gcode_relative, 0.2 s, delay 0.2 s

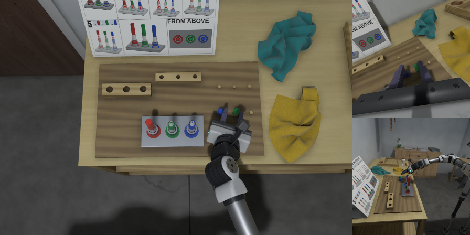R 785 -339 97, 77 -27 -58, -33 -94 0, 35. Base. Camera 573 -183 1001, 23 1 -97, -3 -100 -2

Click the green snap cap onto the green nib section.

G91 G1 X-0.3 Y-1.5 Z-5.0
